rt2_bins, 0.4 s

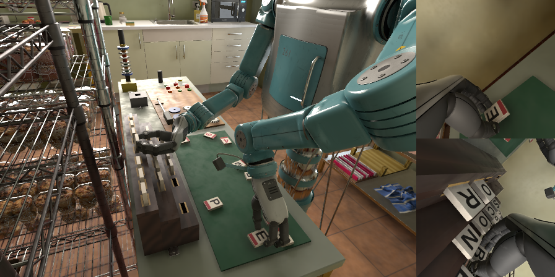R 580 20 159, 99 1 12, 0 100 -6, 28, tips 15 23 125, 21 66 126, 4 67 125. L 353 290 37, 0 1 -100, 9 -100 -1, 28, tips 14 -24 125, 21 -67 127, 4 -68 125. Base. Camera 597 563 501, -30 -79 -53, -94 33 3

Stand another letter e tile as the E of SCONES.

0 130 127 127 131 134 128 219 128 127 128 128 128 128 128 128 128 128 126 134 114 124 137 219 128 128 128 128 128 128 128 129 127 128 128 128
